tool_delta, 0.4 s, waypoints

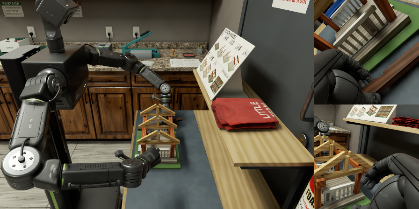R -36 603 638, -15 76 64, 77 -32 56, 32, tips 12 18 104, 20 62 105, 5 63 105, -9 34 55, -18 33 50. L 43 759 1111, 0 100 0, -2 0 100, 17, tips 14 -27 105, 18 -57 107, 3 -56 106, -8 -34 56, -18 -33 50. Base. Camera 812, 0 50 87, 100 0 0

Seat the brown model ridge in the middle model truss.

R556546504495491497489t500500501i500499501m500498501r500500501l500500501 L489517422511509484485t500495499i500503499m500502500r500500499l500500500 B500500500
